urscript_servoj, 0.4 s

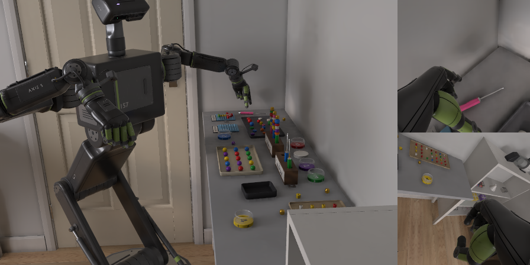R joints 82 80 -58 132 81 -81 43, 388 -285 240, 1 1 -100, 99 16 1, 13, tips 17 27 106, 18 67 107, 7 44 74, -10 40 66, -21 39 60. L joints 91 140 -105 92 60 -57 89, 4 763 53, 29 1 -96, 48 -86 14, 71, tips 15 12 123, 15 -105 124, 7 -44 74, -10 -40 66, -21 -39 59. Torso joints 374. Base. Camera 1296 -906 660, -66 67 -34, 72 69 -4
servoj([1.4361, 1.4024, -1.0071, 2.3027, 1.4095, -1.4196, 0.7438]) # right
rq_move(221) # right
set_thumb([0.017, 0.027, 0.106]) # right
set_index([0.018, 0.067, 0.107]) # right
set_middle([0.007, 0.044, 0.074]) # right
set_ring([-0.010, 0.040, 0.066]) # right
set_little([-0.021, 0.039, 0.060]) # right
servoj([1.5824, 2.4368, -1.8296, 1.6002, 1.0549, -0.9868, 1.5594]) # left
rq_move(66) # left
set_thumb([0.015, 0.012, 0.123]) # left
set_index([0.015, -0.105, 0.124]) # left
set_middle([0.007, -0.044, 0.074]) # left
set_ring([-0.010, -0.040, 0.066]) # left
set_little([-0.021, -0.039, 0.059]) # left
set_torso([0.374])
set_base([0.000, 0.000, 0.0000])

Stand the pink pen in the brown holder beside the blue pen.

servoj([1.4358, 1.4019, -1.0073, 2.3023, 1.4086, -1.4191, 0.7439]) # right
rq_move(220) # right
set_ring([-0.010, 0.041, 0.065]) # right
servoj([1.5087, 2.3298, -1.8215, 1.5505, 1.0687, -1.1054, 1.5478]) # left
rq_move(124) # left
set_thumb([0.016, -0.004, 0.123]) # left
set_index([0.015, -0.091, 0.126]) # left
set_base([0.000, 0.000, -0.0001])
